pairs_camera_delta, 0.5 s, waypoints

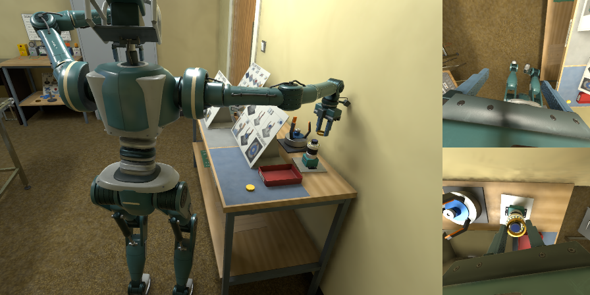R 463 -74 1158, -4 87 50, 43 46 -77, 39. L -437 -401 1205, -3 87 50, 100 7 -5, 110. Base. Camera 684, 3 -87 -50

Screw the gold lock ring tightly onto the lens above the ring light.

R: position x=-3 y=+8 z=+6 rotation rx=+0.3 ry=+0.7 rz=+0.4 grip=-39 | L: position x=+0 y=+0 z=+0
